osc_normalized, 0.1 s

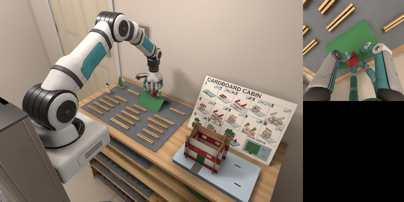R 718 68 889, 0 0 -100, 100 -7 0, 23, tips 0 -19 147, 41 -13 147, 11 17 147, -10 16 146, -41 -13 147. Base. Camera -161 -499 1577, 67 45 -59, 55 -84 -1

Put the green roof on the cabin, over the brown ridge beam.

[-0.010, -0.011, 0.059, 0.000, 0.000, 0.000, 0.90, 0.000, 0.000, 0.000, 0.000, 0.000, 0.000, 0.000, 0.000, 0.000, 0.000, 0.000, 0.000, 0.000, 0.000, 0.000, 0.000, 0.000, 0.000]
